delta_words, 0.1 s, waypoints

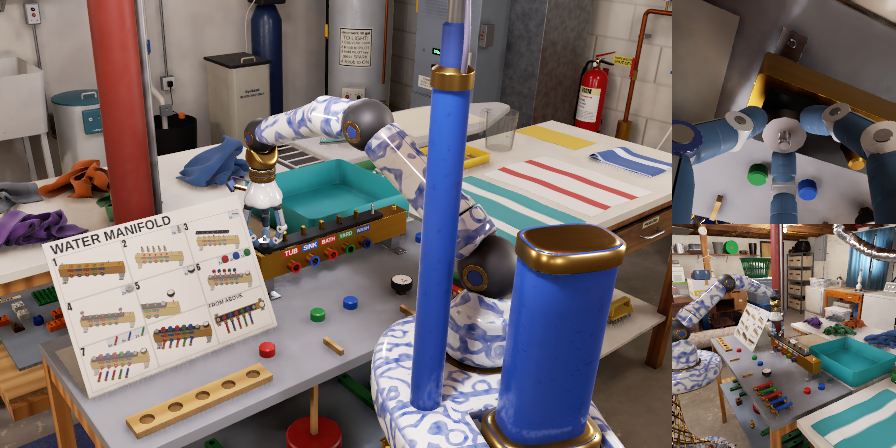R -154 719 1488, 1 100 0, 87 -1 50, 26, tips 0 -21 147, 18 10 147, -18 10 147. Base. Camera 856, 1 41 91, 100 -2 0

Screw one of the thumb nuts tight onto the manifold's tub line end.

R left 1 down 1 away 1 cw 6 close 15t500503498i494497498m505497498 B500500500
